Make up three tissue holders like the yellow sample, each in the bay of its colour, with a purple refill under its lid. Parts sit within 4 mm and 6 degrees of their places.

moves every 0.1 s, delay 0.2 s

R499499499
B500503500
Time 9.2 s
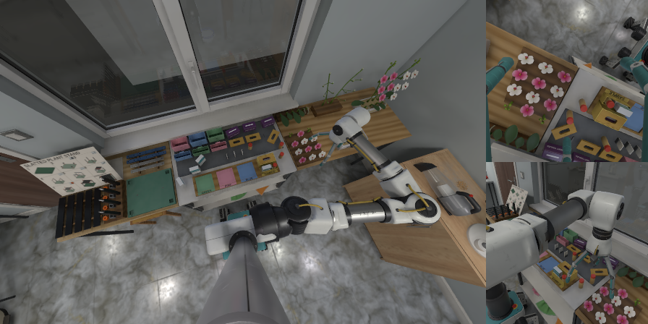C569 R615713353500600500403500477175t500404700i583548700m417548700e640641265

B499512500
B499525500
B498538500
B498549500
B497557501
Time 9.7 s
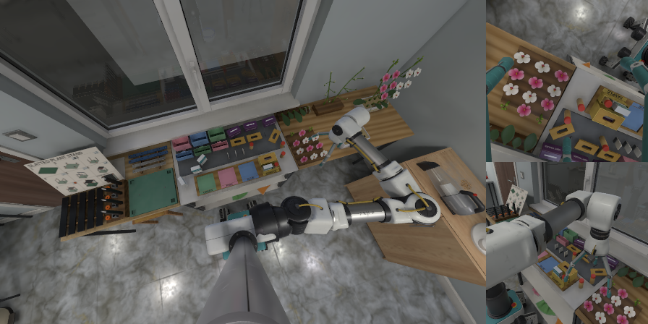C569 R611714353499600500403499477175t500404700i583548700m417548700e635641264

B497563501
B497567500
B497569500
B497568500
B497565501
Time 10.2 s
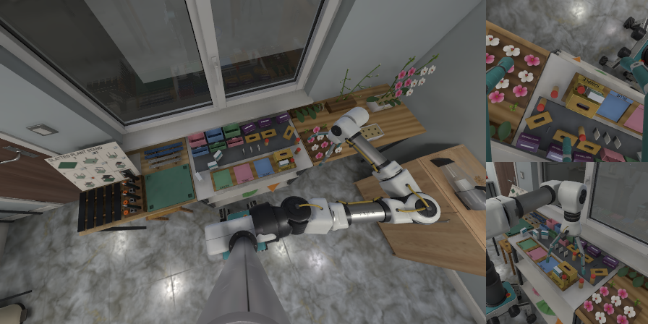C569 R613713353500600500403500477175t500404700i583548700m417548700e638641265

R502500499 B497559501
B497552500
B498542500
B499531500
B499519500
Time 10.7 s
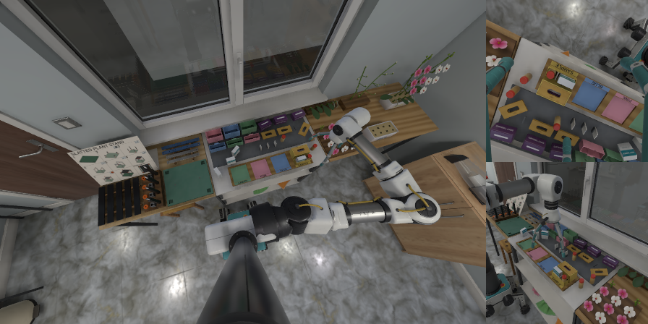C569 R617713354500600500403500477175t500404700i583548700m417548700e643641265

hold
hold
hold
hold
hold
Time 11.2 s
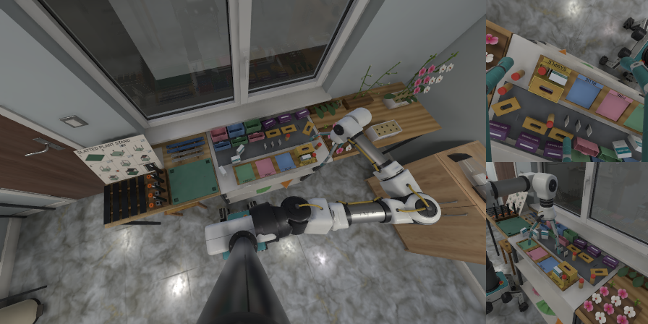C569 R616714354500600500403500477175t500404700i583548700m417548700e641641265

hold
R492492501t500504500i497498500m503498500 B500500500
R488489506500502500500t500509500i492495500m508495500
R477495517500507500500t500512500i490494500m510494500
R465505527500512500500t500505500i498499500m502499500
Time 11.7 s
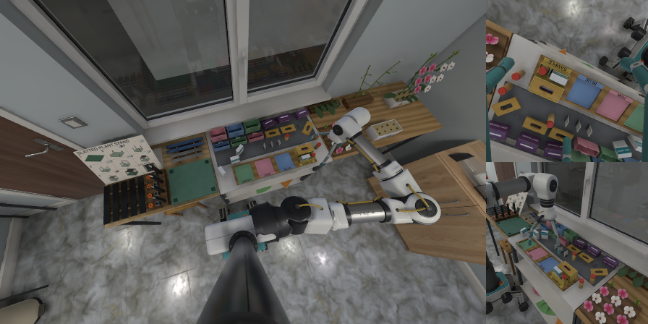C569 R614712354500600500403500477170t500409700i579546700m421546700e640641266

R452515537500518500500t500510502i488493503m512493503
R445521542500522500500t500502500i498499500m501499500
R442525544500524500500t500502499i498499499m502499499
R442526544500525500500t500502500i498499500m502499500
R441526544501526500500t500519502i477487503m523487503
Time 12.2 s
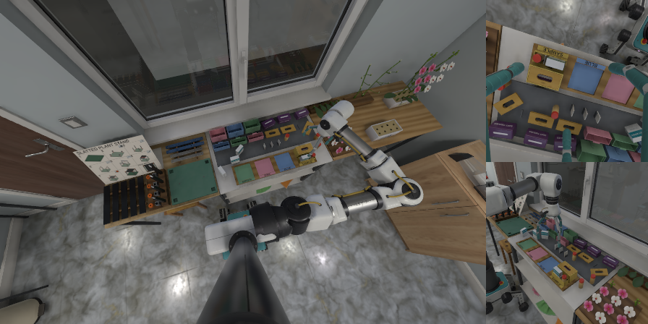C569 R598717367500600499400500498150t500418700i570540701m429540701e637650284

R441526544501526500500t500503500i497498500m503498500
R441527543501526499500t500494499i506504498m494504498
R441527543501526500500t500488498e465531557
R441527544501526500500i507504498e462530554
R442526544501526500500e458526553
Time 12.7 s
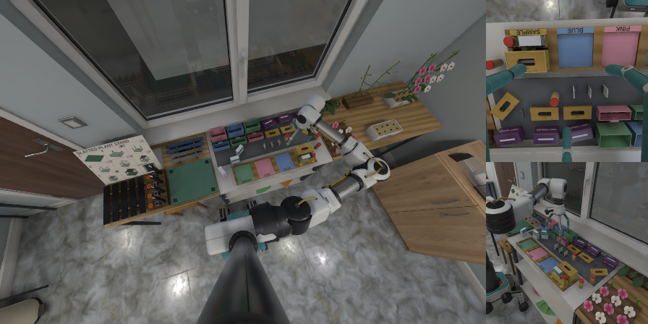C569 R574729385500600499406500535148t500419700i569540700m431540700e627663307

R442526544501526500500
R442526544501526500500
R442526543501526500500
R442526543501526499500
R441526543501526499500
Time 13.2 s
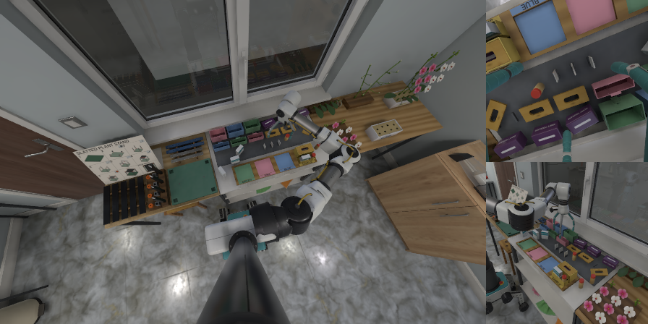C569 R555738400500600499421500562149t500419699i571541699m430541700e609673327

R441526544501526499500
R441527544501526500500
R443527543501526500500
R446528540502526500500
R451528536502524500500
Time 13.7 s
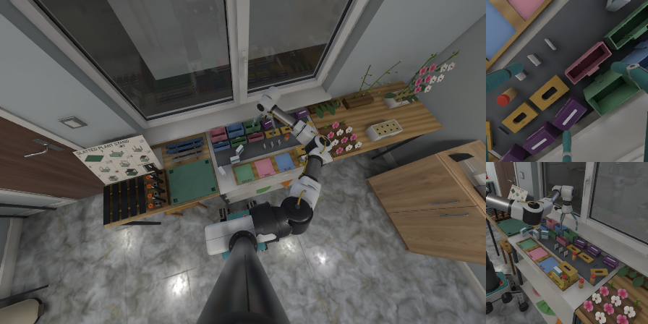C569 R533749417500600499447501585150t500419699i571541699m430541700e585680341

R462526528502520500500
R473522519501515500500
R485515510501510500500
hold
hold
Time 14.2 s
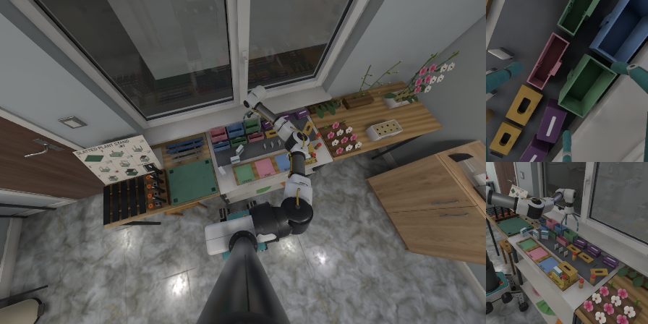C569 R520759428500600499470501595150t500419699i571541699m430541700e565684347

hold
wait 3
R499498498
R499497497
hold
hold
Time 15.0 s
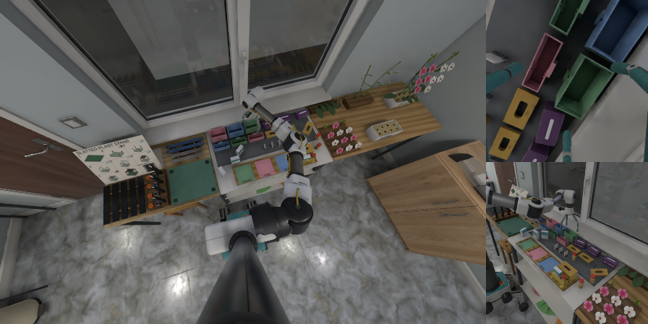C569 R519760428500600500472500596150t500419699i571541699m430541700e564684347

R499497498
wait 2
R499506498e496500502
R499515498500499499500e494503500
R500525498e492507499
R500529498e491510498
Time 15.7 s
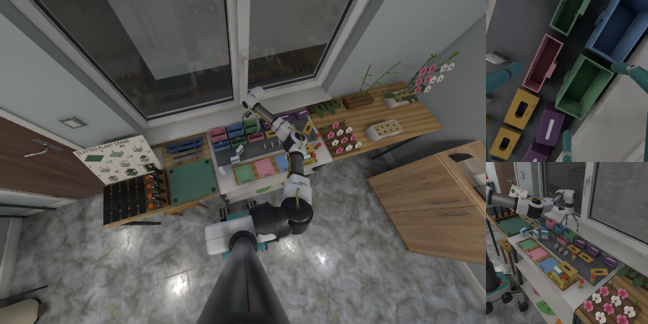C569 R519761428500600500472500596150t500419699i571541699m430541700e564684347

R500529498
R500525498
R499520498500499500500
R499515498
R500509498
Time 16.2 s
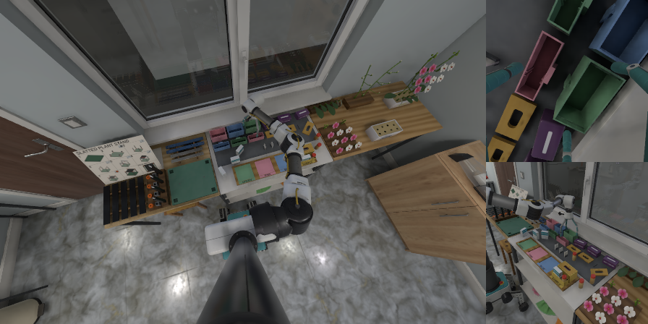C569 R519771428501600500471500596150t500419699i571541699m430541700e561688346

R500505498
hold
hold
hold
hold
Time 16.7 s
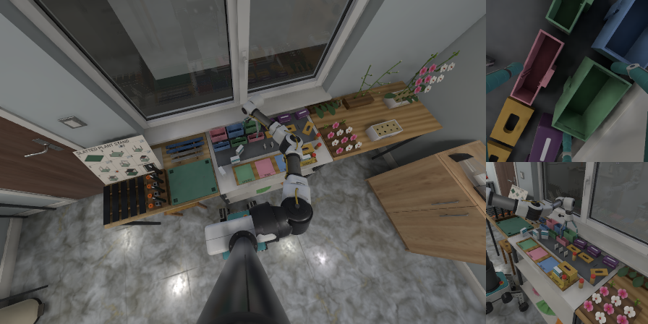C569 R519774428501600500470501596149t500419699i571541699m430541700e561689346

Ri492495500m507496500
hold
Ri493496500m507496500
Ri491497501m508496500
Ri487496501m511496500
Ri483496501m513497500
Ri480496502m517498501
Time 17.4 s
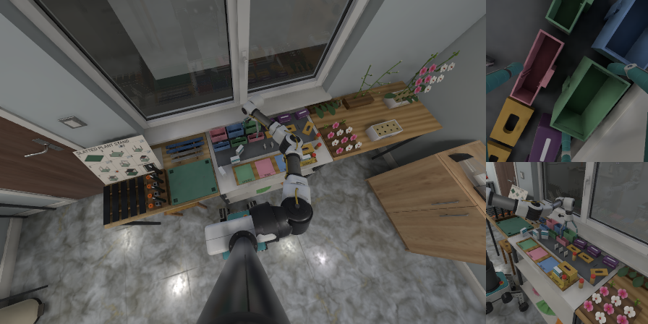C569 R519774428501600500470501596141t500419699i566536699m434536699e560689346

Ri477497502m521498502
Ri477498502m524499502
hold
hold
R499488498
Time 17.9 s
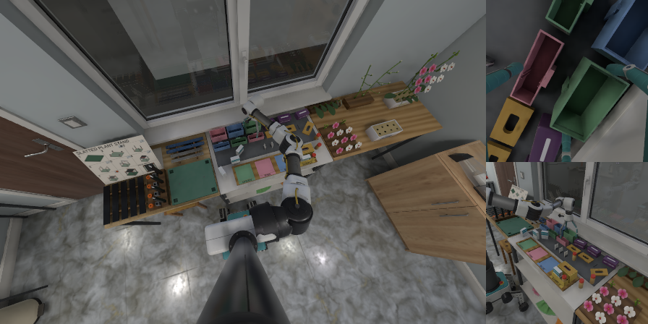C569 R519774428501600500470501596142t500419699i565536699m434538699e561689346

R499477498
R498459497
R498446493
R496437483e525480501
R494438471e532482498
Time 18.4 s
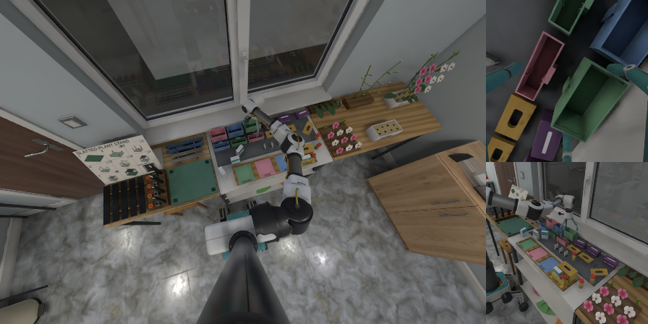C569 R519763427501600500470500596142t500419699i565537699m434539699e564686346

R491453453499501501500
R488472439
R486488428
R485496423
R485498422
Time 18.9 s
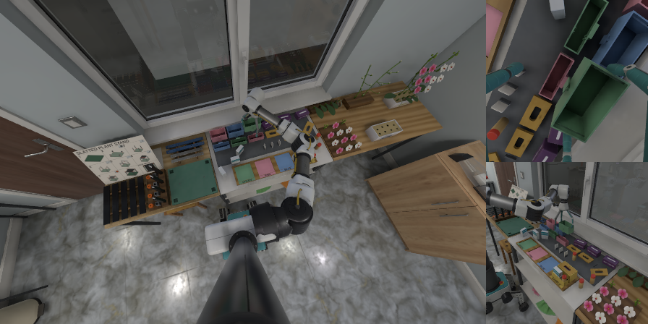C569 R515750408500600500471500596142t500419699i565537699m434539699e578684343

R484499421499500501500e531511480
R485500421
R485500421
R484500421499500501500
R484500422
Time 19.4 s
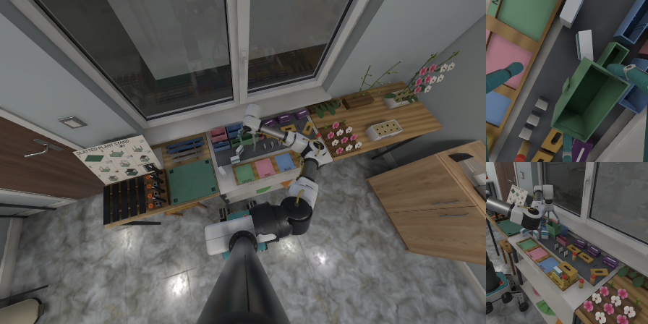C569 R510750382499600500471500596142t500419699i565537699m434539699e589689336

R484500422499500501500
R485500423
R485502428
R487506436499500501500
R490512451
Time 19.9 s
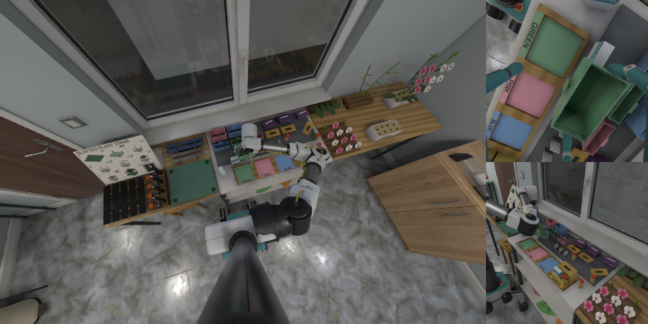C569 R505750354498600500471500596142t500419699i565537699m434539699e593694331

R493518465e504511490
R495523477499500501500e505510490
R497527485
R498529490499501501500
R499530494
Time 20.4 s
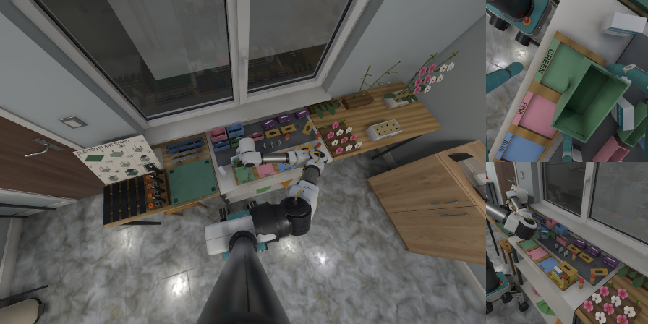C569 R502757340497600498472501596142t500419699i565537699m434539699e593699328

R499526496
R499522498
hold
R499507499
hold
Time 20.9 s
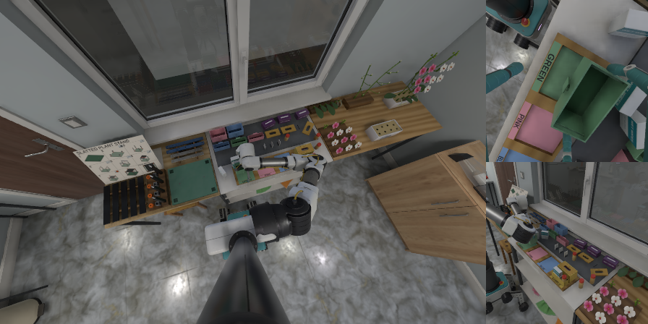C569 R502767339497600498472501596142t500419699i565537699m434539699e594703325

R500500499
hold
hold
hold
R499501499
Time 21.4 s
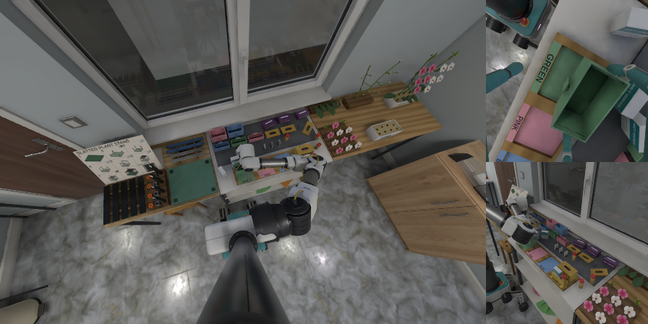C569 R502768339497600498472501596142t500419699i565537699m434539699e594703325

R500503499
R500505499
R500505499499499501500
R501505499
R501505499
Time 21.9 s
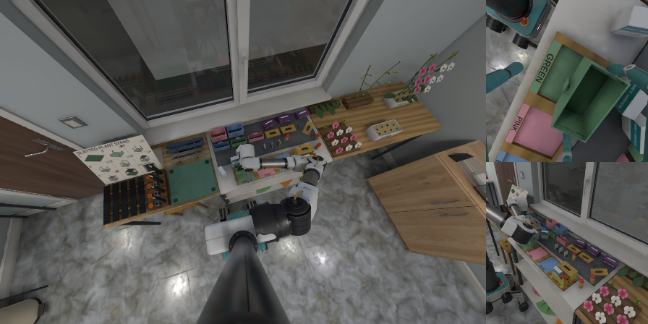C569 R502770339496600497472502596142t500419699i565537699m434539699e594704324

R500506499
R500506499
R501505499
R501503499
R500503499500500499500
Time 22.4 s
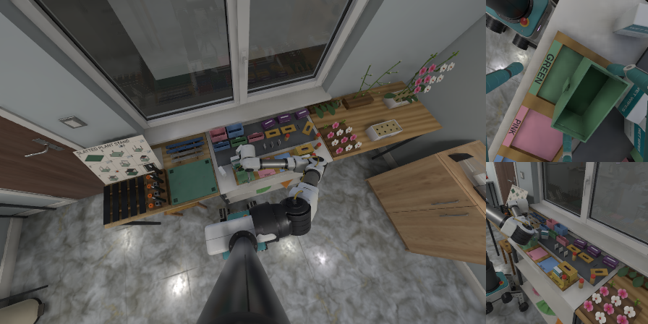C569 R503772339496600497471502596142t500419699i565537699m434539699e595704323

R499503500501500498500
R497503500
R496503500501500497500
R496503500
R496502499501500497500
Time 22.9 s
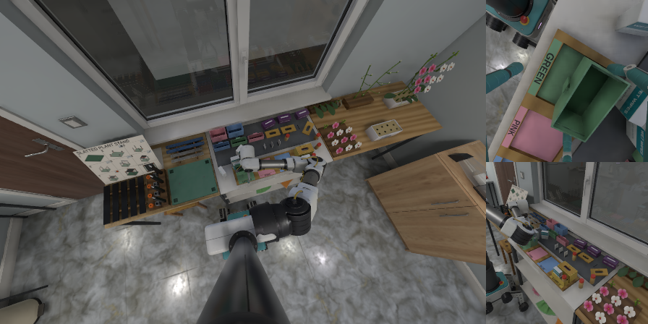C569 R503774339498600497472502596142t500419699i565537699m434539699e594705323

R497501499
R498500499
hold
hold
hold
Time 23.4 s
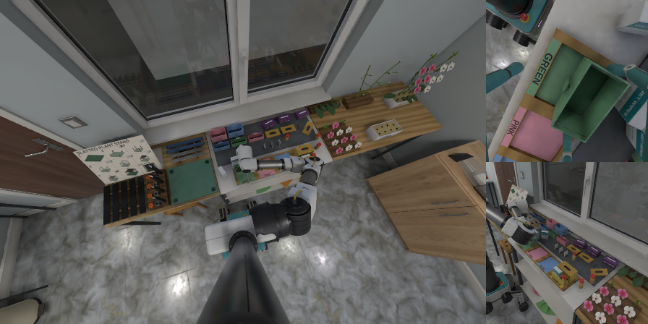C569 R502775339500600498472502596142t500419699i565537699m434538699e591706324

hold
R499500499
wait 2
Ri507504500m493504500
Ri508504500
Ri508505500m493504500
R500500500i506503499
Ri501501500m500500501
Ri498500500m501499501
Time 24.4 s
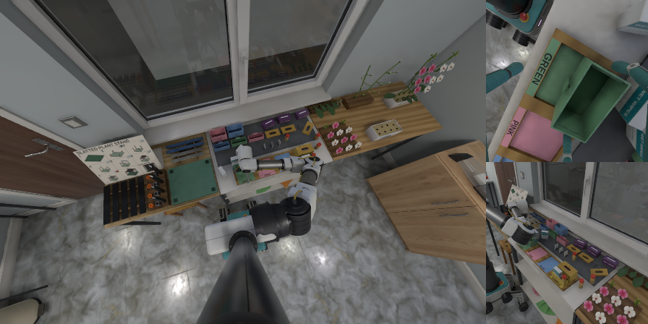C569 R502775339500600498472502596154t500419699i574542699m427543699e591706324

R499499499
Rm501499500
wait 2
R499490499
R498481501
R492471510
R484467521
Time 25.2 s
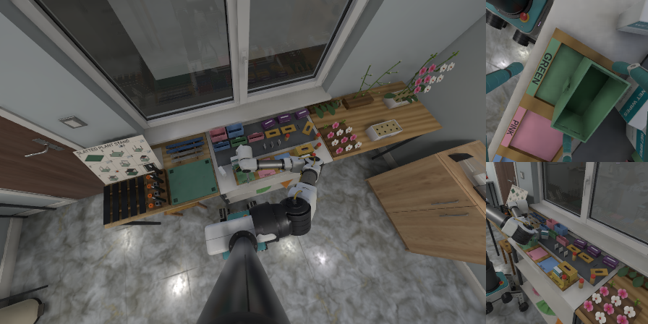C569 R502772340500600498472502596152t500419699i572542699m428541700e591706325

R473470535
R465476546e464488529
R459483553501500500500
R457488556
R456492557
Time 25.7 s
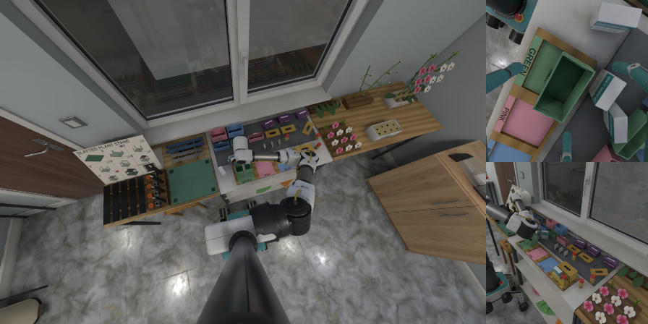C569 R491763354500600498472502596152t500419699i572542699m428541700e581702333

R456493558
R456493559
R456493559
R456493559
R456494558
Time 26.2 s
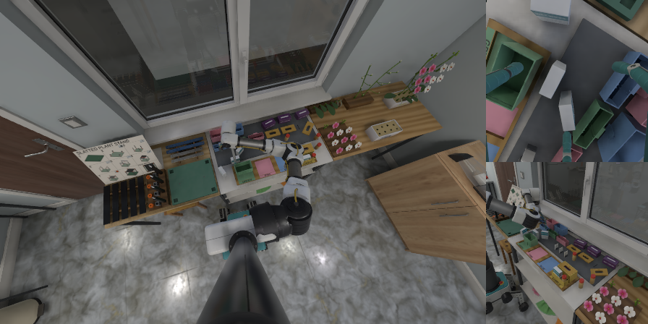C569 R475761376501600498472502596152t500419699i572542699m428541700e561698342

R456494558502499500500e439477513
R457495558e435474510
R459497555e432473506
R463500550e433474500
R471504539502500501500
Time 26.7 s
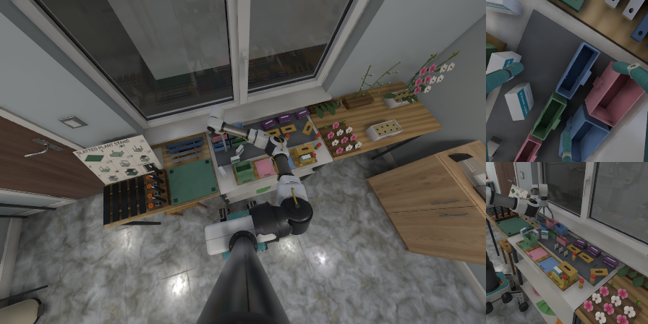C569 R460760396501600498471502596152t500419699i572542699m428541700e536690347

R480507527
R489506515
hold
hold
hold
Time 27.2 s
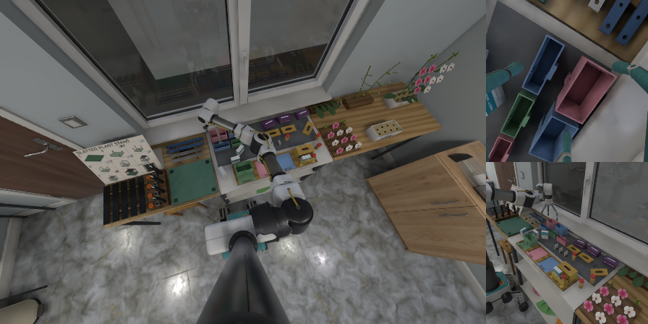C569 R453762408500600499471501596152t500419699i572542699m428541700e521684345

hold
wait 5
R500504496
R500509495
R500514495
R499516496
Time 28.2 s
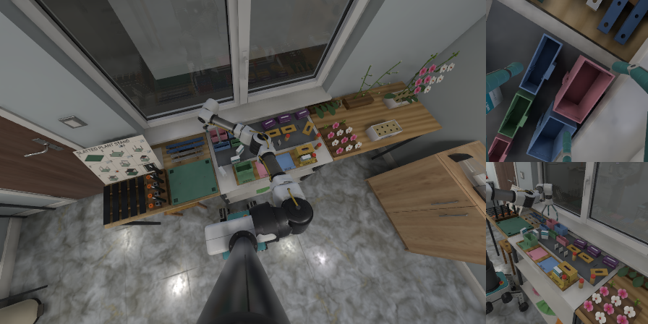C569 R453764407500600500471500596152t500419699i572542699m428541700e521685345

R499517498
R499517498
R500518498
R500517498
R500515499
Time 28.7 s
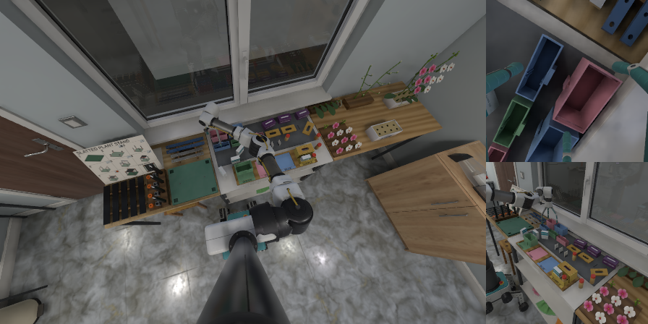C569 R453770407500600500471500596152t500419699i572542699m428541700e520688344

R500511499
hold
hold
hold
hold
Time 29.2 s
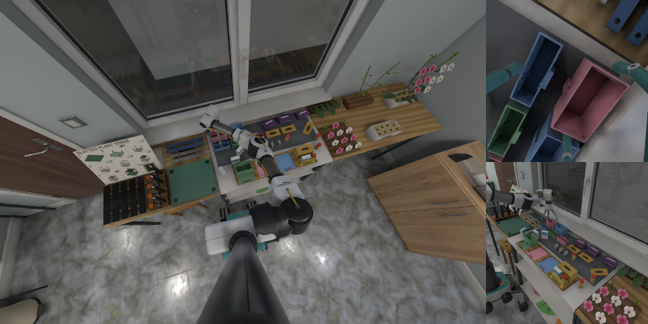C569 R453774407500600500471500596152t500419699i572542699m428541700e518689343

R499499498i492495500m508495500
hold
Ri492495500m508495500
Ri492496500m510495500
Ri488495501m513496501
Ri484495501m516496501
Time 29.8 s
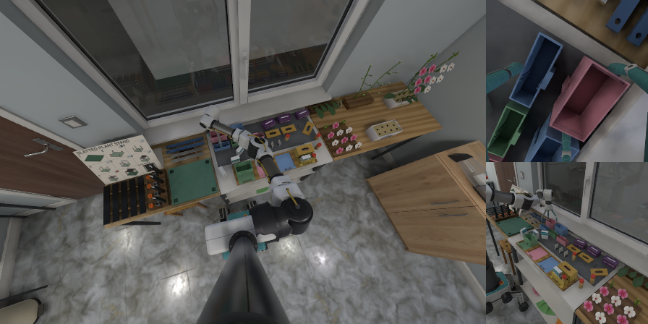C569 R453774407500600500471500596142t500419699i567536699m434535699e518690342

Ri480496502m518498501
Ri477498502m521498502
Ri476500502m524499502
hold
hold
hold
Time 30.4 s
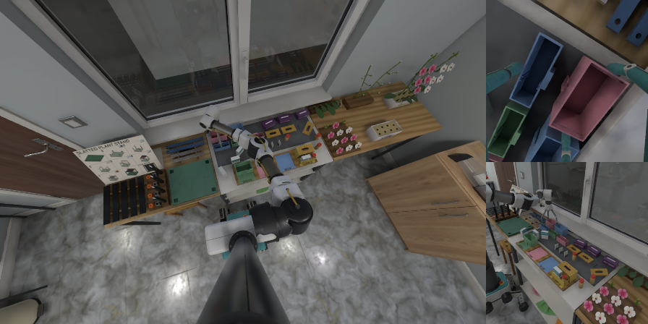C569 R453774407500600500471500596142t500419699i566537699m434537699e518690342

R500489498
R500477498
R502459497
R505445495e521482513
R514437490e536482515
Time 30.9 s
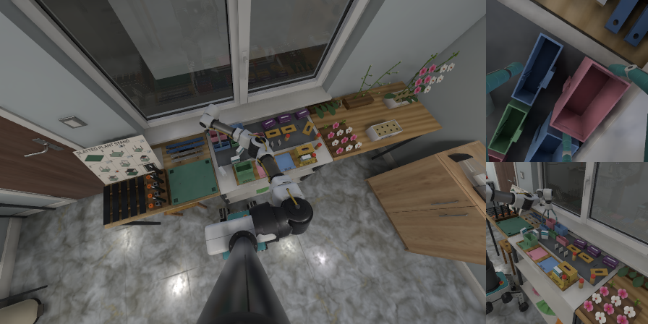C569 R453768406500600500471500596142t500419699i566538699m434538699e520688343

R525438482e549486514
R541455472
R554473464499500501500
R562490459
R566497457
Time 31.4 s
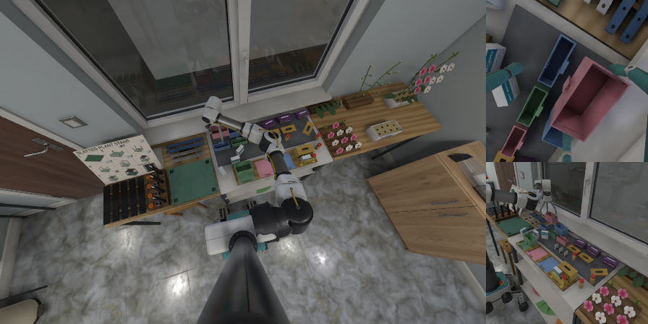C569 R463751400499600500471499596142t500419699i566539699m434538699e540686348

R566499456499499500500
R566500455e578510481
R566500455499499500500
R567500455
R567500455
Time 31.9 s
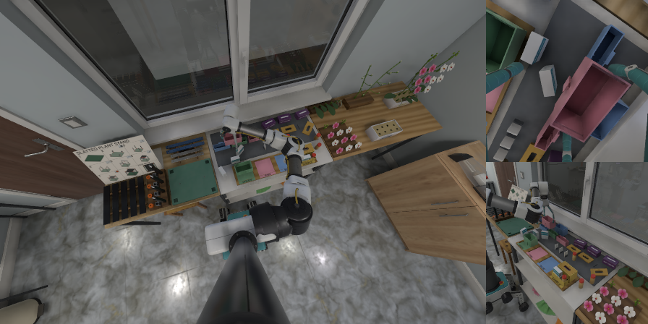C569 R487750384498600500470499595142t500419699i566538699m434538699e570692343

R567500455499500500500
R566501455
R566500456
R566500456499500500500
R565500456
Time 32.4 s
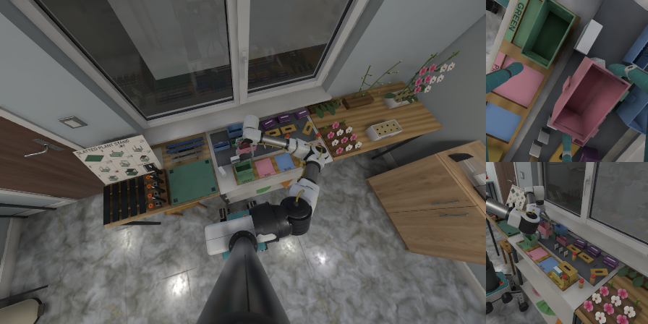C569 R513751368497600500470500595142t500419699i566539699m434538699e597691330

R561502458
R555505462499499500500
R542511471
R530518479499500501500
R519524486
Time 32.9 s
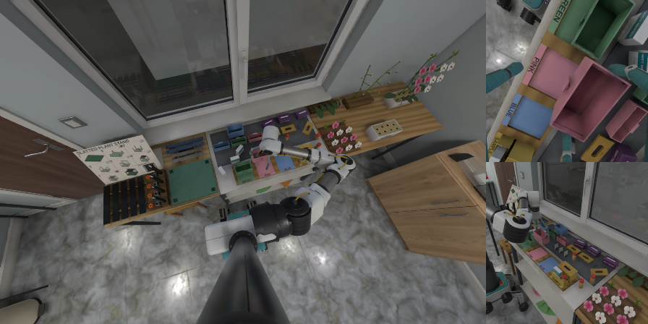C569 R535753354497600499470500595142t500419699i566539699m434538699e618682314

R512527491
R507529494
R504529496500499500500
R502526498
R500522498
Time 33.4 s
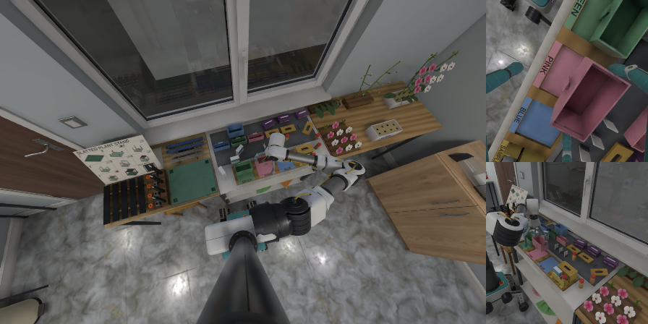C569 R540764351496600498470501595142t500419699i566539699m434538699e622682308

R499514498
hold
hold
hold
hold
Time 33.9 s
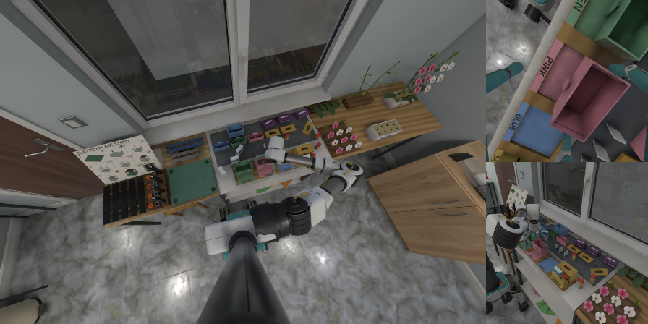C569 R541769351496600498469501595142t500419699i566539699m434538699e622684307

hold
hold
R499498500
hold
hold
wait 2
